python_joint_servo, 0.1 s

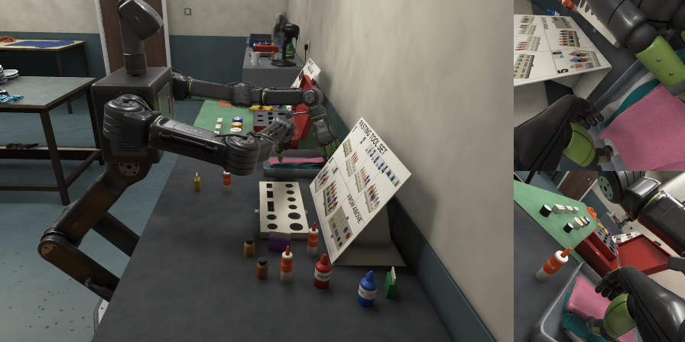R joints 78 14 -88 82 99 -37 -37, 487 142 72, 15 27 -95, -4 96 27, 43, tips 15 18 124, 21 75 125, 4 76 125, -13 76 122, -28 78 109. L joints 76 21 -65 54 77 -71 -66, 664 142 73, 33 28 -90, -9 96 26, 43, tips 15 -18 124, 21 -76 125, 4 -76 125, -12 -76 122, -28 -78 109. Torso joints 357. Base. Camera 372 -1128 620, 2 90 -44, 100 -1 2
right.servo_j([1.360, 0.244, -1.537, 1.431, 1.728, -0.639, -0.649])
right.gripper.move(0.043)
right.move_thumb(0.015, 0.018, 0.124)
right.move_index(0.021, 0.075, 0.125)
right.move_middle(0.004, 0.076, 0.125)
right.move_ring(-0.013, 0.076, 0.122)
right.move_little(-0.028, 0.078, 0.109)
left.servo_j([1.325, 0.358, -1.127, 0.944, 1.338, -1.233, -1.151])
left.gripper.move(0.043)
left.move_thumb(0.015, -0.018, 0.124)
left.move_index(0.021, -0.076, 0.125)
left.move_middle(0.004, -0.076, 0.125)
left.move_ring(-0.012, -0.076, 0.122)
left.move_little(-0.028, -0.078, 0.109)
torso.move(0.357)
base.move(0.000, 0.000, 0.000)

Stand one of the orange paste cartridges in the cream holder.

right.servo_j([1.443, 0.232, -1.539, 1.447, 1.724, -0.715, -0.543])
right.gripper.move(0.048)
right.move_thumb(0.015, 0.015, 0.124)
right.move_index(0.021, 0.078, 0.125)
right.move_middle(0.004, 0.079, 0.125)
right.move_ring(-0.013, 0.079, 0.122)
right.move_little(-0.028, 0.081, 0.109)
left.servo_j([1.353, 0.374, -1.084, 0.951, 1.388, -1.285, -1.166])
left.gripper.move(0.048)
left.move_thumb(0.015, -0.015, 0.124)
left.move_index(0.021, -0.079, 0.125)
left.move_middle(0.004, -0.078, 0.125)
left.move_ring(-0.012, -0.079, 0.122)
left.move_little(-0.028, -0.081, 0.109)
